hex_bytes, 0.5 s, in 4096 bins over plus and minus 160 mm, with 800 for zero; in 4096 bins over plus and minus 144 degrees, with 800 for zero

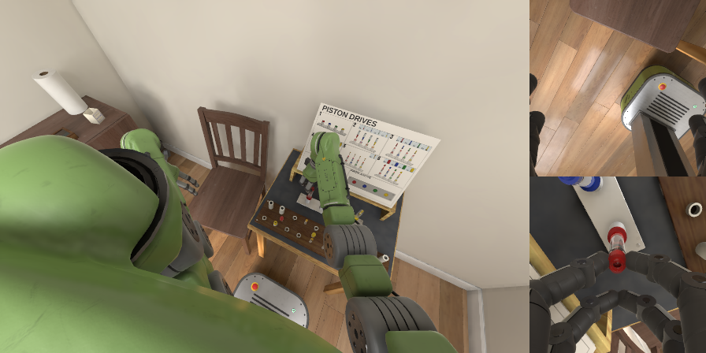R 192 710 421, 0 100 0, -79 0 -61, 9, tips 19 -13 146, 18 13 146, -18 5 145, -18 -5 145. L -338 646 364, 0 100 0, 100 0 4, 126, tips 18 74 147, 18 -74 147, -18 -74 147, -18 74 147. Base. Camera 830, 0 84 55, 100 0 0

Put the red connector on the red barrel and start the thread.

87073D8077FF800B53FFF800800800800800800800800800800800800800800800800800800000800800800800800800800800800800800800800800800
